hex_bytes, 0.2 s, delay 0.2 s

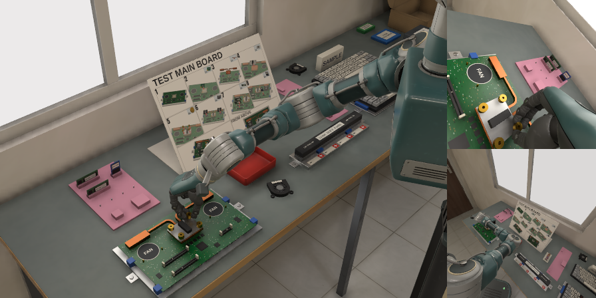R -89 951 925, 8 100 -3, -95 8 30, 6, tips 14 34 124, 23 56 125, 6 55 124, -10 41 58, -21 40 53. Base. Camera 1802, 0 63 78, 100 0 0

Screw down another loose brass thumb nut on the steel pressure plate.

8008008007FF836A53FFF8008008008008008008008008007FB8097F3800800800800800800
